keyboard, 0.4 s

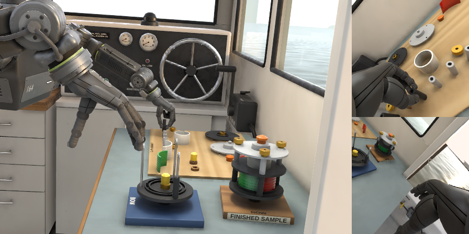R -97 198 645, 0 100 1, 97 0 23, 81, tips 13 -10 103, 18 89 104, 3 90 105, -11 90 102, -24 88 86. L -13 410 1596, 0 100 0, -100 0 -5, 8, tips 12 -27 105, 20 -48 106, 5 -48 105, -8 -34 55, -18 -33 50. Base. Camera 467, 2 23 97, 100 -7 0

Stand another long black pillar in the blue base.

L> r12 x8 thumb 0 2 1 middle 0 0 1 ring 0 0 -1 little 0 0 -1
